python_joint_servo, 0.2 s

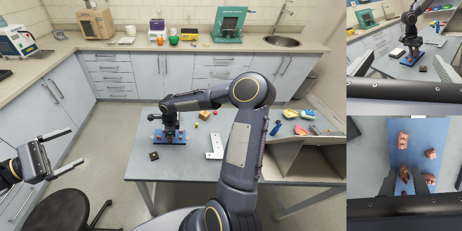R joints 12 36 25 99 -41 58 -37, 477 -187 31, 0 0 -100, 95 -32 0, 30. L joints 22 12 -5 114 67 84 30, 411 169 248, 27 -96 -7, -93 -24 -29, 110. Torso joints 506. Base. Camera 48 -30 643, 66 -27 -70, -38 -93 0
right.servo_j([0.218, 0.632, 0.433, 1.728, -0.724, 1.017, -0.645])
right.gripper.move(0.030)
left.servo_j([0.376, 0.214, -0.088, 1.998, 1.162, 1.466, 0.523])
left.gripper.move(0.110)
torso.move(0.506)
base.move(0.000, 0.000, 0.000)

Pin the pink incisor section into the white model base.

right.gripper.move(0.000)
